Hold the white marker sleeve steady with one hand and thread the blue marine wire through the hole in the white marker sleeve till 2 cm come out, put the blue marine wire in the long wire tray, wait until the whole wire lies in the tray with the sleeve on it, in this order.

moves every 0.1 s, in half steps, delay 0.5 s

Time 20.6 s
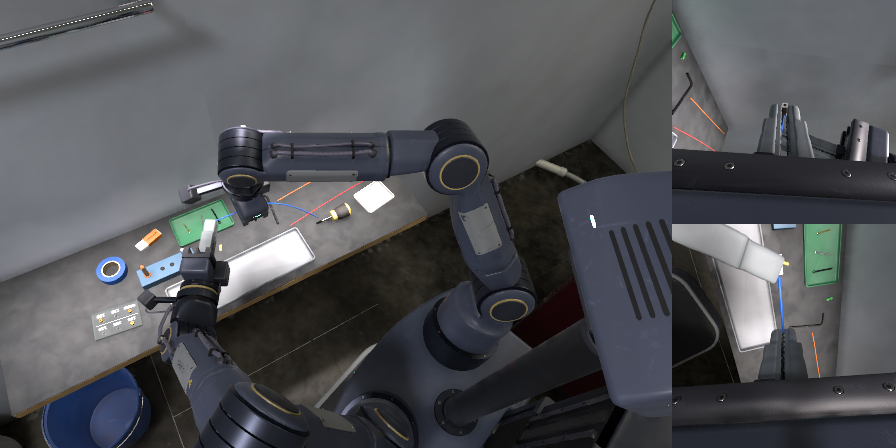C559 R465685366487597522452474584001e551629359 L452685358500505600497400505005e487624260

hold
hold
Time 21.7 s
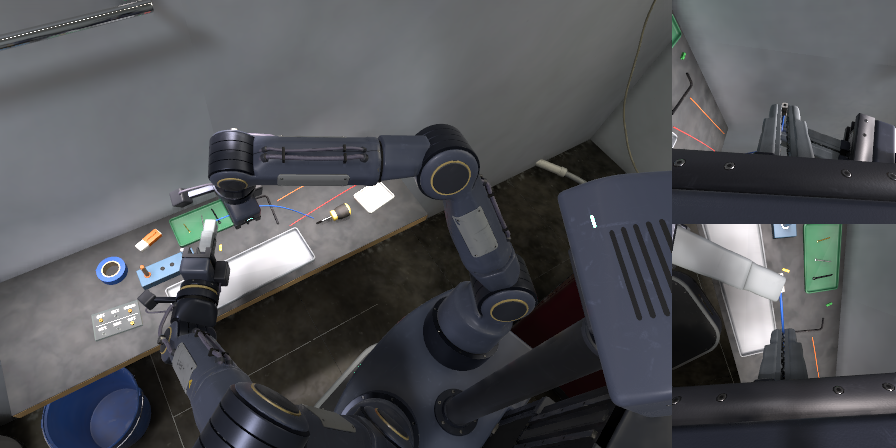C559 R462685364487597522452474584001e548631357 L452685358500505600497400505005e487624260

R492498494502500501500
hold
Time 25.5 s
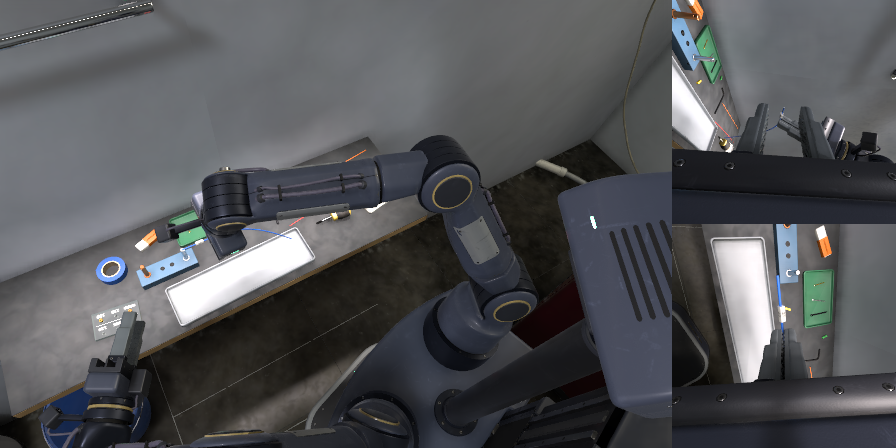C559 R452688351470592526452462579001e547630351 L426685310500505600497400505030e482627251

R482574491495502493500 L504498500
R485568495494502490500
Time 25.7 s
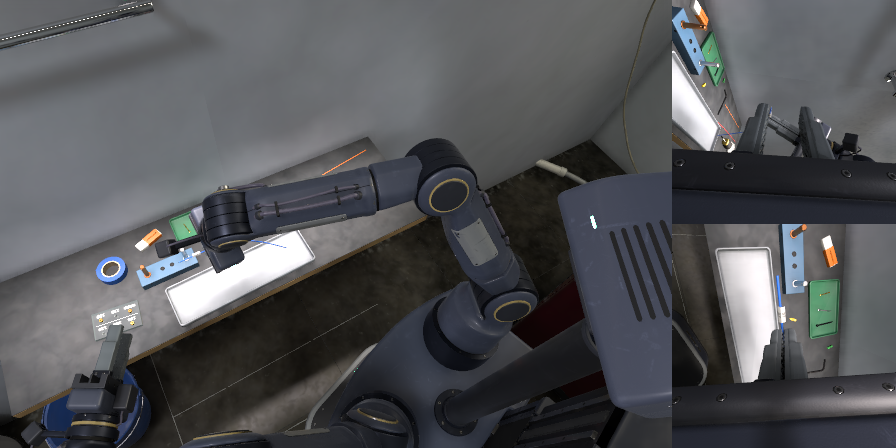C559 R450695348468591526452461579001e545631350 L422685305500505600497400505030e480629251

R486560497493502488500
R489552499493502488500
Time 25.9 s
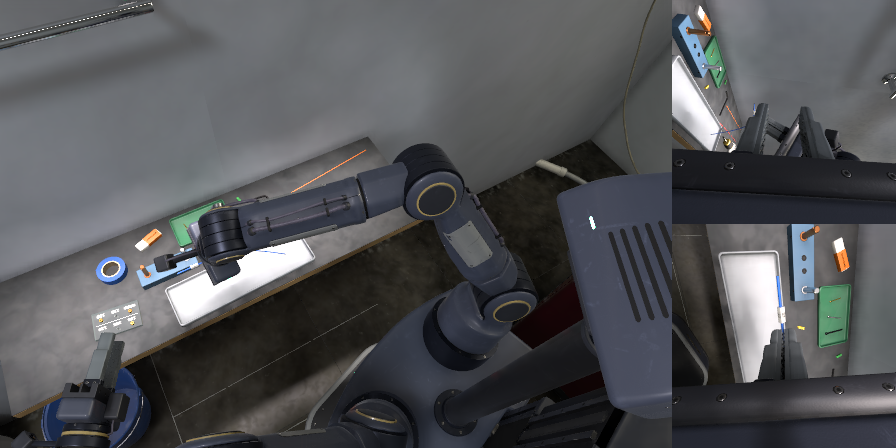C559 R448703346468591525452462579001e541634350 L420685302500505600497400505030e479630250

R494546499493502488500
R496538500493502488500
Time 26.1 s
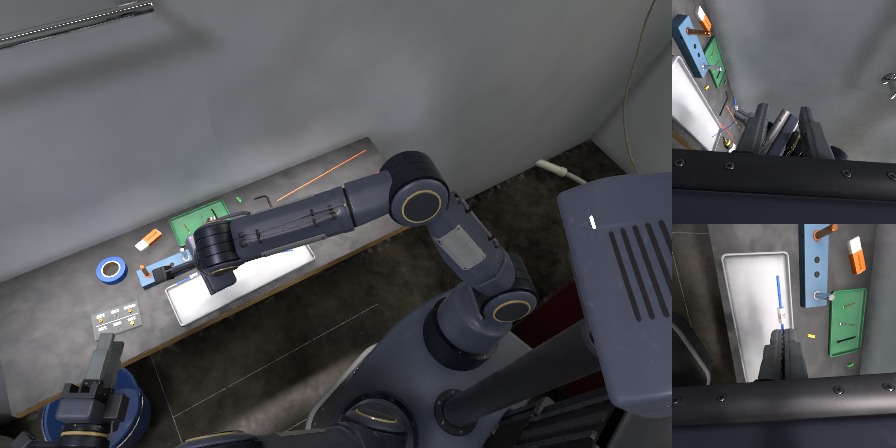C559 R445713345471593524451464579001e537638349 L420685302500505600497400505030e479630250

R497530501494502490500
R499522502495500493500
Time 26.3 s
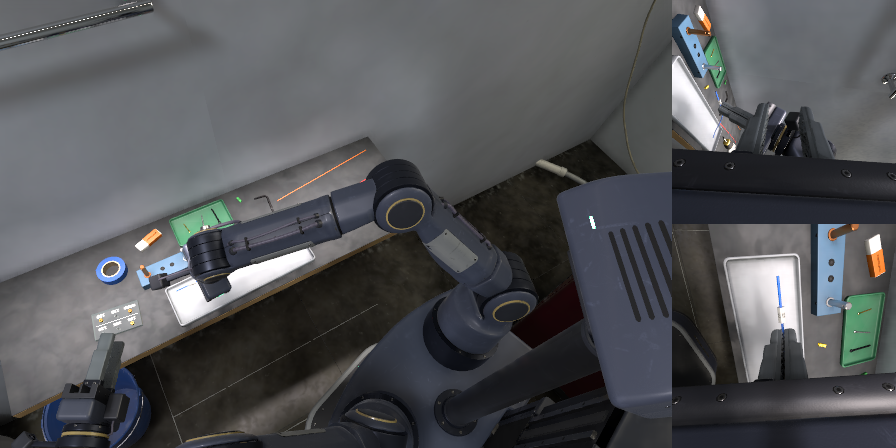C559 R443721344475594522451468581001e532643348 L420685302500505600497400505030e479629250

R502514501496500494500
R502508501497500496500
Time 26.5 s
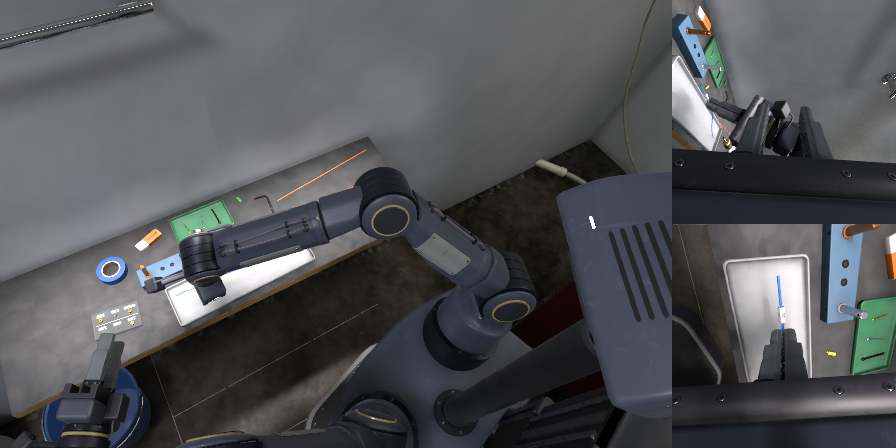C559 R442727344480596520450472582001e528648348 L420685302500505600497400505030e479629250

hold
hold
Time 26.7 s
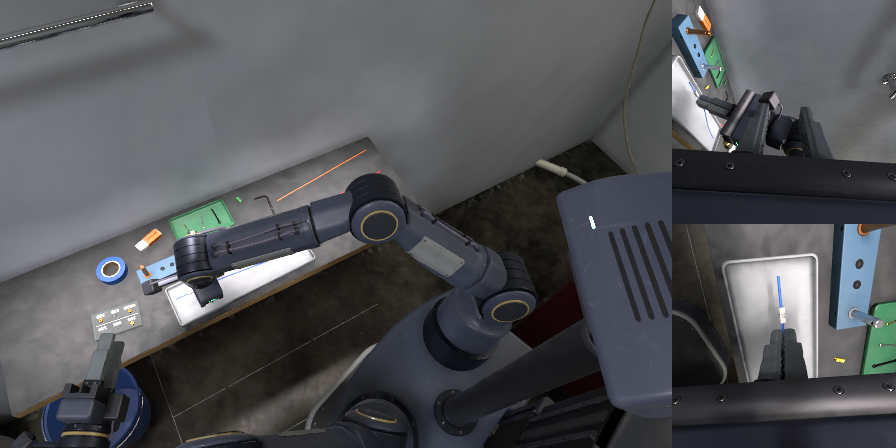C559 R441731344485597517449477583001e524653349 L420685302500505600497400505030e479629250

hold
hold
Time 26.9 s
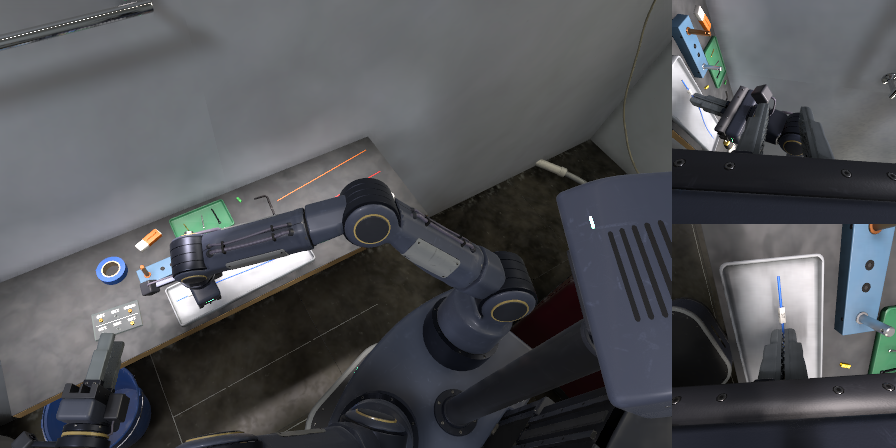C559 R440734344487598515449480583001e523656349 L420685302500505600497400505030e479629250

hold
hold
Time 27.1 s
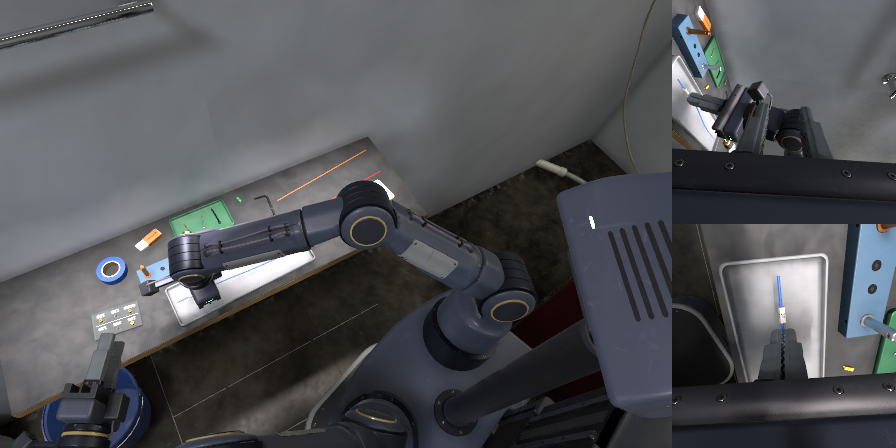C559 R440735344489598514448482584001e522657349 L420685302500505600497400505030e479629250

hold
hold
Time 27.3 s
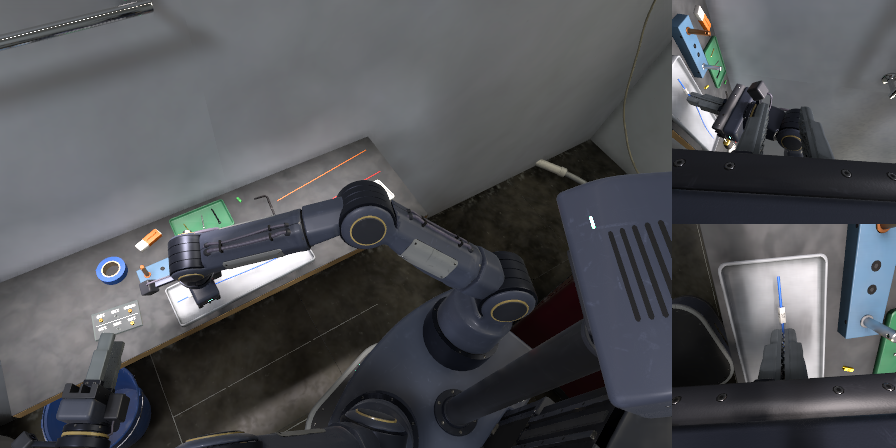C559 R440735344489598514448482584001e522657349 L420685302500505600497400505030e479629250

R504508500499502497500
R504518500497502496500
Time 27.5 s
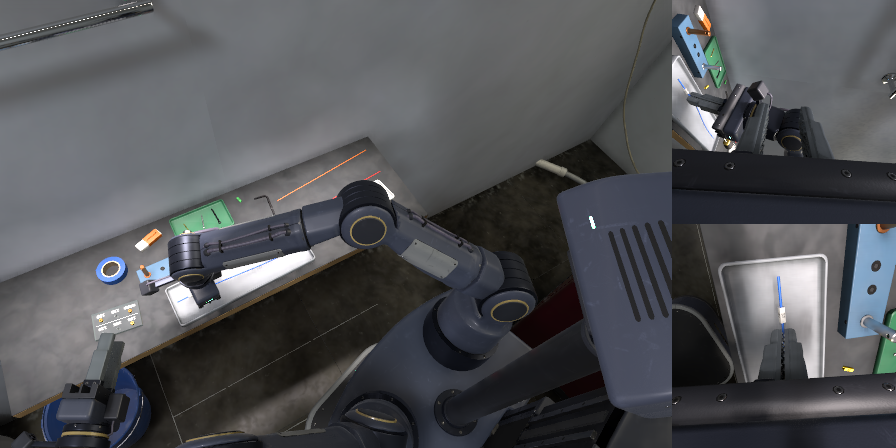C559 R440735344489598514448482584001e522657349 L420685302500505600497400505030e479629250

R502518501496500496500
R502512501497500496500
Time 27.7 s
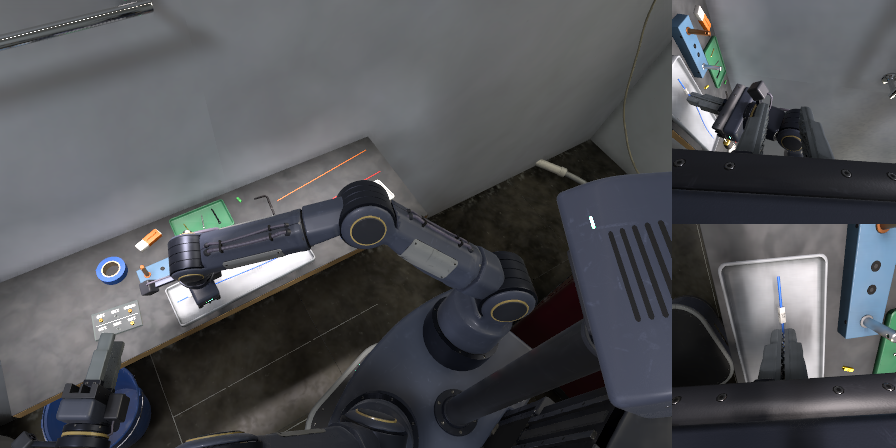C559 R440735344489598514448482584001e522657349 L420685302500505600497400505030e479629250

R503506499
R503504499
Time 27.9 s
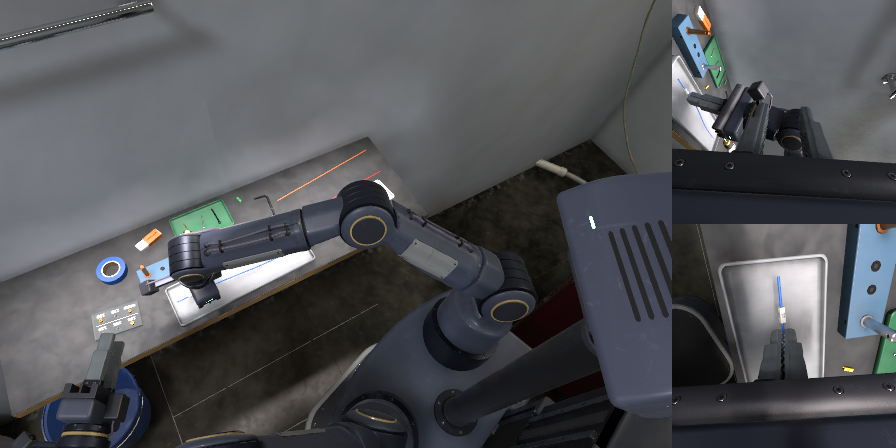C559 R440735344489598514448482584001e522657349 L420685302500505600497400505030e479629250

hold
hold
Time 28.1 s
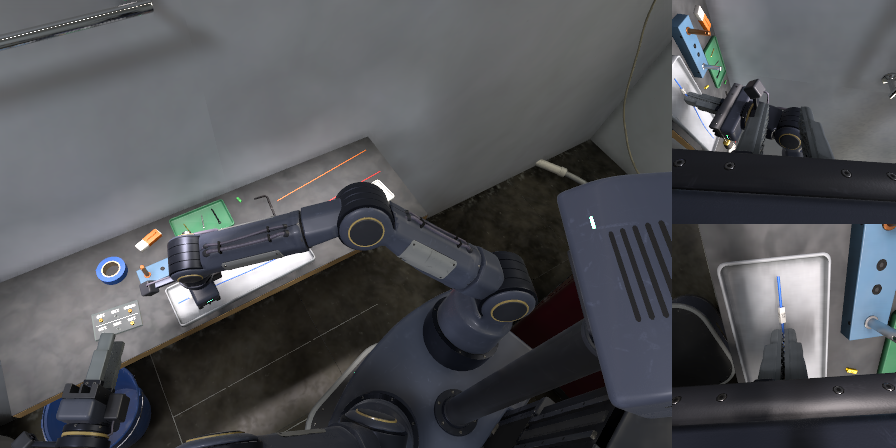C559 R441737344491599513449484584001e521659349 L420685302500505600497400505030e479629250

hold
hold
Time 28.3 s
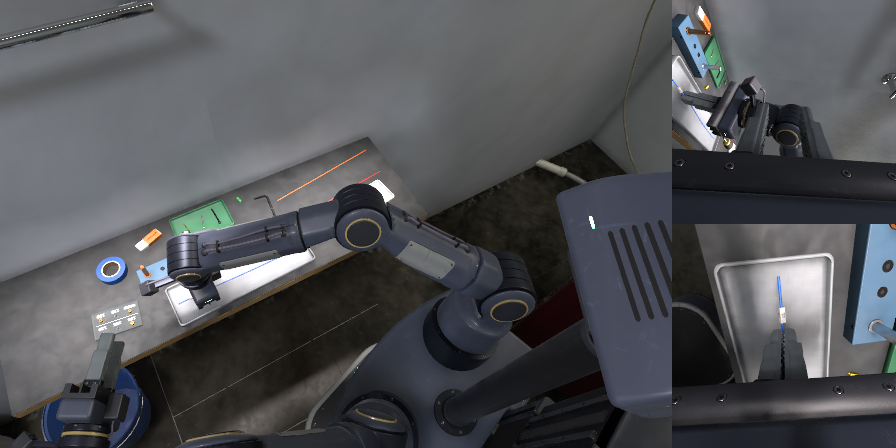C559 R440739345492599512448486584001e520661349 L420685303500505600497400505030e479629250

R503498499500500500513
hold
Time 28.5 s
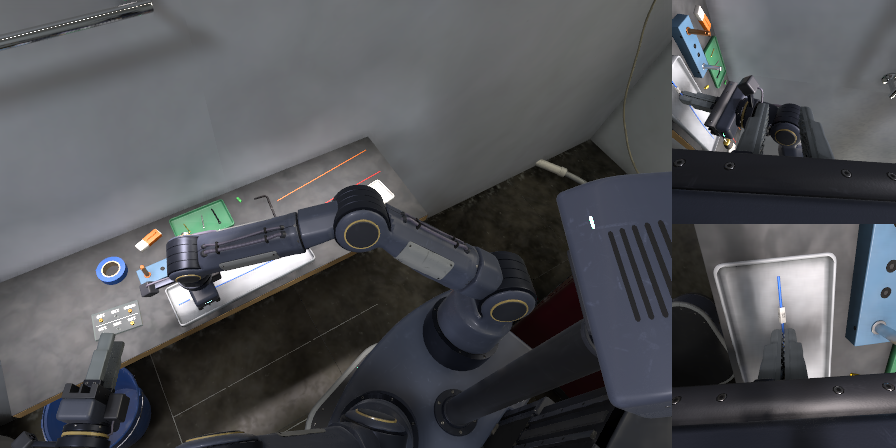C559 R440739344493599512448486585001e520661349 L420685302500505600497400505030e479629250

hold
hold
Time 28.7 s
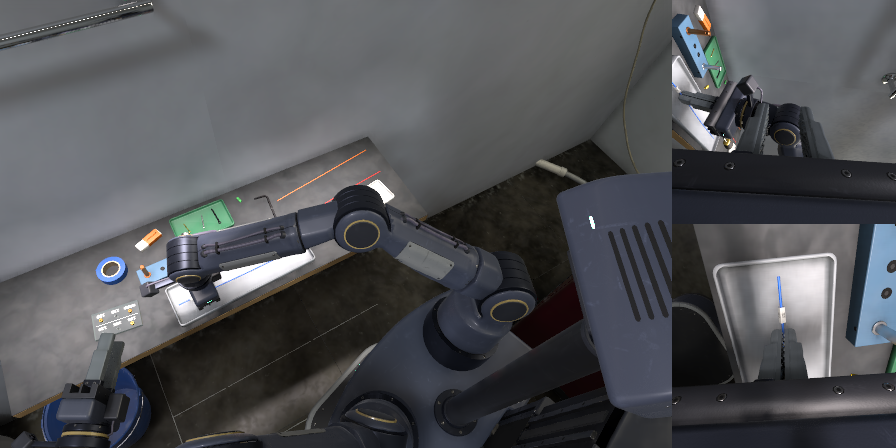C559 R440740344493599512448486585001e520661349 L420685302500505600497400505030e479629250

hold
hold
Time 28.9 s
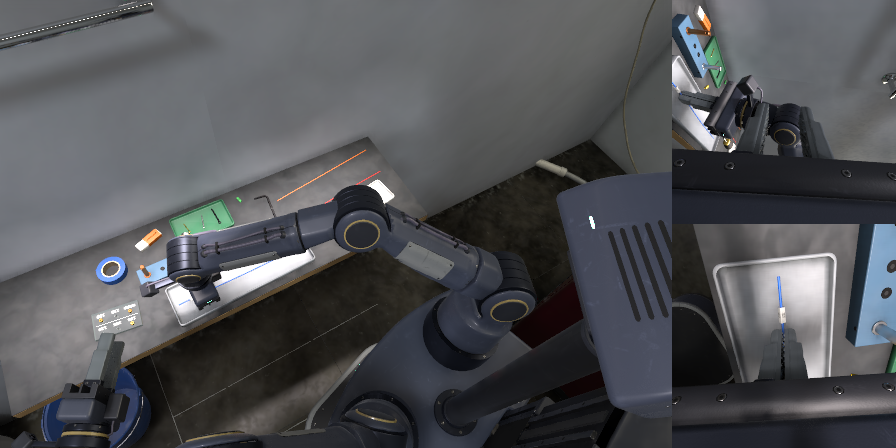C559 R440739344493599512449486585001e520661349 L420685302500505600497400505030e479629250

R504494502
R504480502
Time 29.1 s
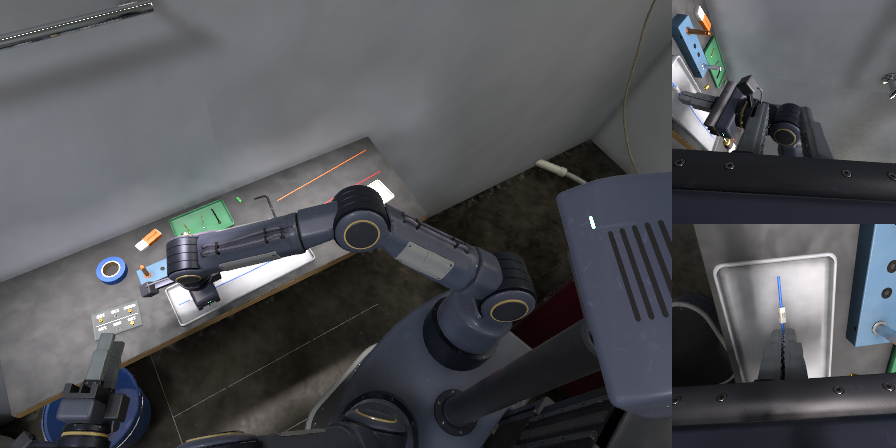C559 R440740344493599512448486585001e520661349 L420685302500505600497400505030e479629250

R503464499e504494504
R504450497
